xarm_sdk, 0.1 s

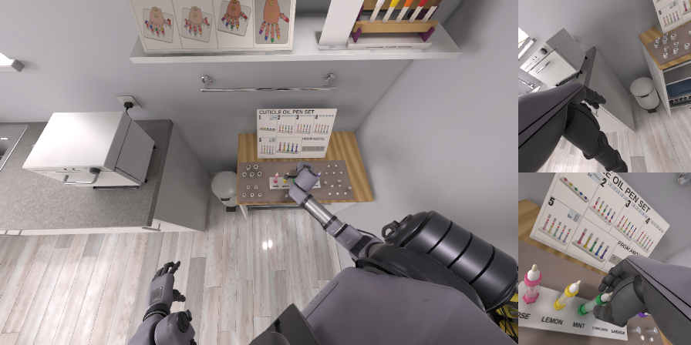R 352 -418 120, -1 0 -100, 59 -81 0, 24, tips 15 27 124, 22 66 125, 5 66 126, -11 40 66, -27 38 59. L 300 260 230, 0 0 -100, -97 26 0, 96, tips 15 12 123, 26 -105 124, 5 -106 125, -16 -106 122, -40 -102 103. Base. Camera 206 -37 960, 31 -25 -92, -63 -78 0
right.set_servo_cartesian([351.7, -418.2, 120.2, -179.8, 0.5, 36.1])
right.set_gripper_position(213)
right.move_thumb(14.9, 27.2, 124.4)
right.move_index(22.2, 66.4, 124.9)
right.move_middle(5.0, 66.3, 125.5)
right.move_ring(-11.3, 40.2, 65.6)
right.move_little(-27.1, 37.8, 59.2)
left.set_servo_cartesian([300.2, 260.2, 229.7, 180.0, -0.2, -104.9])
left.set_gripper_position(850)
left.move_thumb(15.0, 12.0, 123.1)
left.move_index(25.9, -105.4, 124.4)
left.move_middle(5.0, -106.2, 125.3)
left.move_ring(-16.1, -106.3, 121.7)
left.move_little(-39.7, -102.0, 103.2)
base.move(0.0, 0.0, 0.0)

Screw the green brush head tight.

right.set_servo_cartesian([351.6, -417.8, 120.9, -180.0, 0.1, 66.8])
right.set_gripper_position(216)
right.move_thumb(14.9, 27.0, 124.4)
right.move_index(22.1, 66.9, 125.4)
right.move_middle(5.0, 66.3, 125.6)
right.move_ring(-11.5, 40.0, 65.5)
right.move_little(-27.4, 37.8, 58.7)
left.set_servo_cartesian([300.2, 259.8, 229.6, 180.0, -0.1, -104.9])
left.move_thumb(15.0, 11.9, 123.1)
